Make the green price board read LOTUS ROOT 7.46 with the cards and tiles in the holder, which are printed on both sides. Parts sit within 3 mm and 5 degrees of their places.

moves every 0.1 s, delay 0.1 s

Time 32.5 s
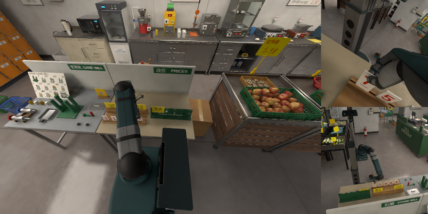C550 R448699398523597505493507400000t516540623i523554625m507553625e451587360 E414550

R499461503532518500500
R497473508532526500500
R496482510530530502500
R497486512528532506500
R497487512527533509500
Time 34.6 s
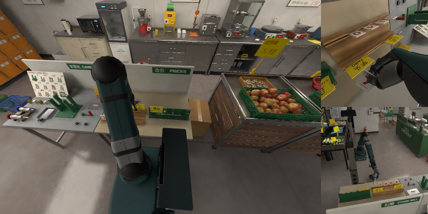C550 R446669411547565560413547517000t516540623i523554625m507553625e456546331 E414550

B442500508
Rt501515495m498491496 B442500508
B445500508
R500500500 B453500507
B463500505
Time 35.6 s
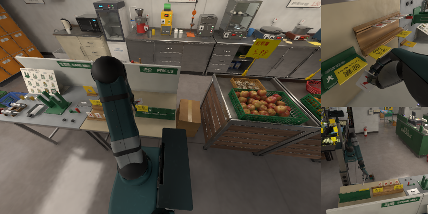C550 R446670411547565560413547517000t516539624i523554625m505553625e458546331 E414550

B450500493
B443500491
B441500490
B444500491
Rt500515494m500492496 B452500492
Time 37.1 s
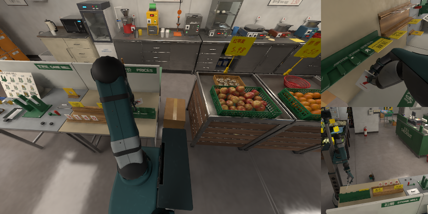C550 R445669411547565560413547517000t515540624i523554625m506553625e458546331 E414550

hold
R498499503499506505500
R494499506498514510500
R491499510497522517500
R490498513497529522500
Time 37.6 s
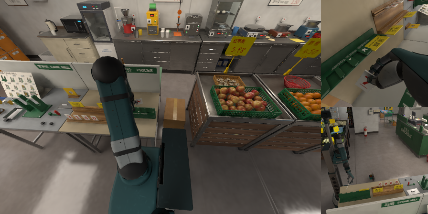C550 R444669413547571552412538528000t515540624i523554625m506553625e457546331 E414550

R489498515496532525500
R488499515496534526500
R489499515496534527500
R489498514496534527500
R490499513496533527500
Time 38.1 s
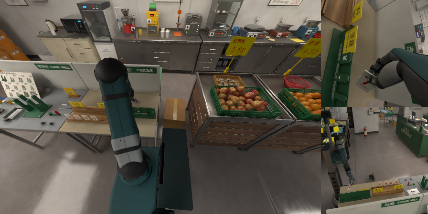C550 R438669420530593520435504576000t515540624i523554625m506553625e457549335 E414550

R491500513496533527500
R493505511496533527500
R496509508496531526500
R499512504496526521500
R501513501497519515500
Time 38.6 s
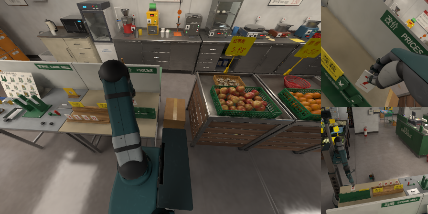C550 R432672424489599506490493599000t515540624i523554625m506553625e457553339 E414550

R501508500499510508500
R501503500
hold
hold
R500507499
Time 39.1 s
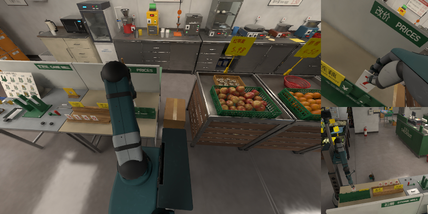C550 R432675425480598506503494600000t515540624i523554625m506553625e457555341 E414550

R500514498501500500500
R500515499
R500514499
R500517500
R501523500
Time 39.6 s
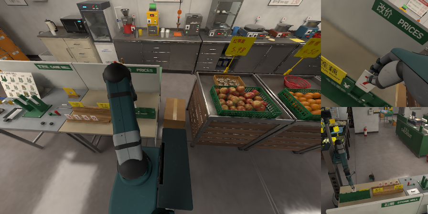C550 R432682424479598507503493600000t515540624i523554625m506553625e456558344 E414550

R501527500
R501528500
R501523500
R501516499
R501510499
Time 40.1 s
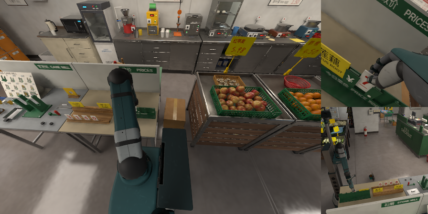C550 R433695424480598507503494600000t515540624i523554625m506553625e455567351 E414550

R500505500
hold
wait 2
Rt499507498i500497499m500496498
R501499500t501500500i500499500m500499500
R501498500t500498500i500502500m500502500
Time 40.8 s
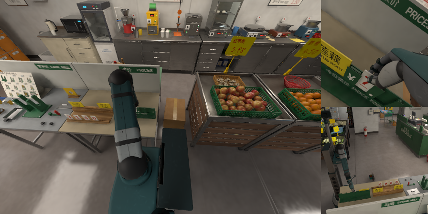C550 R433697424480598507503493600000t515539624i523554625m506553625e455570353 E414550

R500496500t500496500i500504500m500504500
R500487500t500490499i500512500m500513499
R502477499500501500500t500487500i500513500m500515500
R511469494499506503500t500490500m500511500
R522468488497513507500
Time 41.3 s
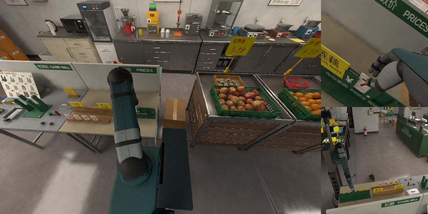C550 R433691424480598507503493600019t515530624i524564625m506564625e456565350 E414550

R536478481496521512500t500499500
R546490476496527515500
R550496474496529516500
R552497473496531516500
R552497473497531517500
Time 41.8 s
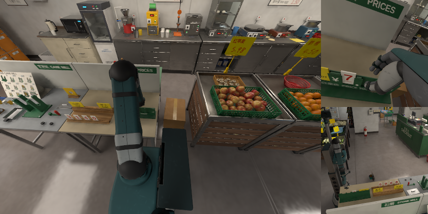C550 R451681414462591513542504591029t515525624i524569625m506569625e465554341 E414550

R552497472498532517500
R552497472499532516500
R552497472499532516500
R551497472500533516500
R550497472501533515500
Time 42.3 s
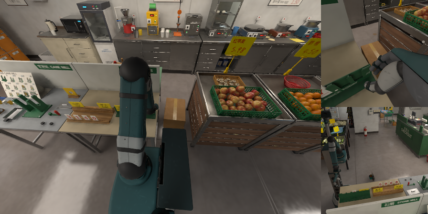C550 R477679400450578538581526553029t515525624i524569625m506569625e477548335 E414550

R545498475501529513500
R537498479501524511500
R526499486501517507500
R515500492501510504500
R508500497
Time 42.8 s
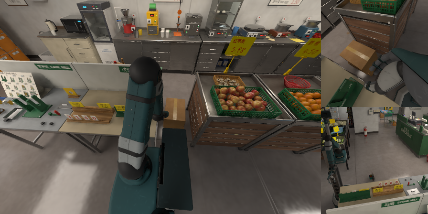C550 R497677390457566562588545513029t515525624i524569625m506569625e486546330 E414550

hold
hold
hold
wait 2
B501500500
B505500500
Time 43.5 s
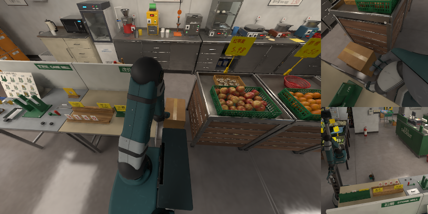C550 R499677389459565564588546510029t515525624i524569625m506569625e487546329 E414550

B511500500
B517500500
B523500501
B528500501
B533500501
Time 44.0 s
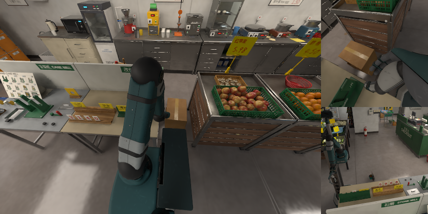C550 R499677389459565564588546510029t515525624i524569625m506569625e487546329 E414550

R499500500 B539500501
B544500501
B548500500
B552500500
B557500500
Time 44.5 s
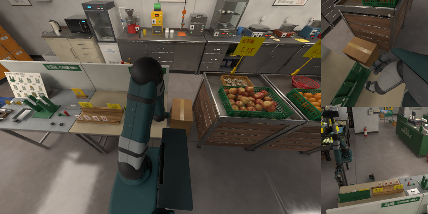C550 R499677389459565564588546510029t515525624i524569625m506569625e487546329 E414550

B561500500
B564500500
B566500500
B569500500
B572500500
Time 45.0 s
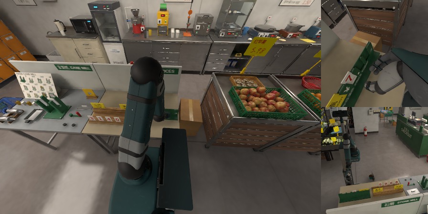C550 R499677389459565564588546510029t515525624i524569625m506569625e487546329 E414550

B573500500
B574500499
B575500499
B576500500
B575500500
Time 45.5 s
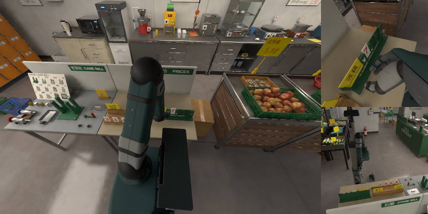C550 R499677389459565564588546510029t515525624i524569625m506569625e487546329 E414550

B574500500
B573500500
B572500500
B571500500
B568500500
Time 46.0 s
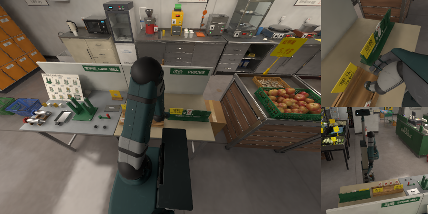C550 R499677389459565564588546510029t515525624i524569625m506569625e487546329 E414550

B565500500
B561500500
B558500500
B554500499
B550500499
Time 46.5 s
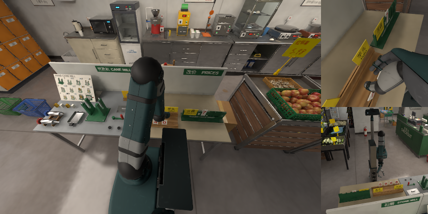C550 R499677389459565564588546510029t515525624i524569625m506569625e487546329 E414550

B546500500
B541500500
B535500500
B530500500
B524500500
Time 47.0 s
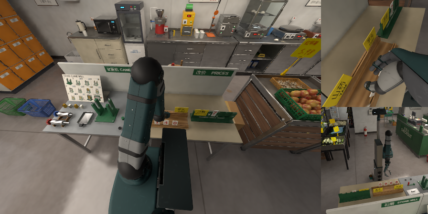C550 R499677389459565564588546510029t515525624i524569625m506569625e487546329 E414550

B518500500
B513500500
B508500500
hold
hold
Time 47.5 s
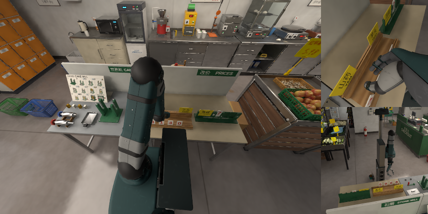C550 R499677389459565564588546510029t515525624i524569625m506569625e487546329 E414550

hold
R500502500496504505500
R500506501491510510500
R501510502486517516500
R502513502480523519500
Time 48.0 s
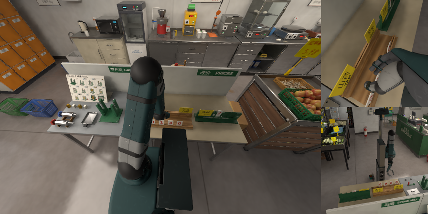C550 R499678389458566563585553501029t515525624i523569625m506569625e487546329 E414550

R501514502476527519500
R501514502473529517500
R501514503472530514500
R501514504470531510500
R500514505469531506500
